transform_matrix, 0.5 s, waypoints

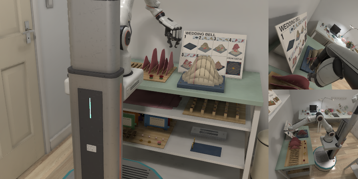R 671 -162 957, -1 -7 -100, -12 -99 7, 1, tips 21 50 177, 23 83 179, 9 62 105, -14 57 93, -31 56 84. Base. Camera -1278 -541 1372, 89 29 -35, 32 -95 2
matrix: 0.993 -0.121 -0.007 0.671 -0.121 -0.990 -0.070 -0.162 0.002 0.070 -0.998 0.957; gripper: 0.001; thumb: 0.021 0.050 0.177; index: 0.023 0.083 0.179; middle: 0.009 0.062 0.105; ring: -0.014 0.057 0.093; little: -0.031 0.056 0.084
base: 0.000 0.000 0.000

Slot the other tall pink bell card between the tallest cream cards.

matrix: 0.993 -0.121 -0.007 0.680 -0.121 -0.991 -0.058 -0.149 0.000 0.058 -0.998 0.948; thumb: 0.021 0.049 0.177; index: 0.022 0.083 0.178; middle: 0.009 0.061 0.105; little: -0.030 0.056 0.084
